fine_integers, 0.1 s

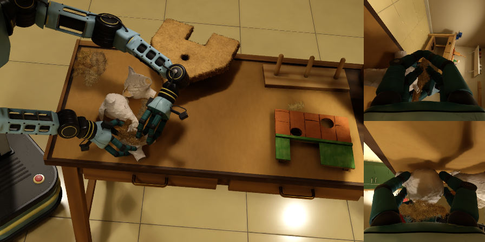R 558 280 37, 38 72 -59, -89 46 0, 53, tips 19 -34 131, 19 35 131, -19 44 131, -19 -42 131. L 621 303 103, 29 -84 -45, 9 -44 89, 0, tips 19 3 132, 19 -8 133, -19 -8 133, -19 9 133. Camera 1375 -338 1342, -45 47 -76, 67 74 7
55790,27995,3664,-11763,19368,5954,5276,1866,-3366,13124,1857,3530,13123,-1857,4442,13091,-1857,-4160,13097,62108,30276,10278,20280,2828,2421,0,1853,308,13224,1857,-810,13251,-1857,-761,13288,-1857,874,13270

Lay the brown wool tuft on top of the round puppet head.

55746,28003,3571,-11770,19387,5972,3767,1850,-3151,13109,1757,3209,13102,-1957,3797,13119,-1957,-3567,13100,62343,30570,9983,19888,3557,1990,0,1853,-546,12842,1857,409,12720,-1857,619,12695,-1857,-474,12700
